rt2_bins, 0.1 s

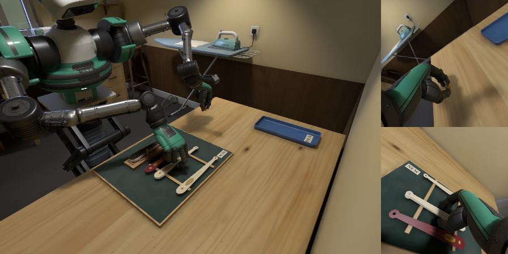R 589 6 30, 0 0 -100, 100 -5 0, 27, tips 15 25 125, 24 67 126, 6 68 126, -10 41 63, -22 40 57. L 491 305 87, 0 2 -100, 14 -99 -2, 11, tips 15 -33 124, 24 -59 125, 7 -59 126, -10 -41 61, -21 -40 56. Base. Camera 981 -398 508, -54 66 -52, 78 63 -1

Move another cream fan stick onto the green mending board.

0 128 128 128 128 128 128 181 128 128 128 128 128 128 128 128 128 128 128 129 128 129 129 128 128 128 128 128 128 255 128 128 128 128 128 128 128 128 128 128 128 128 128 128 128 128 128 128
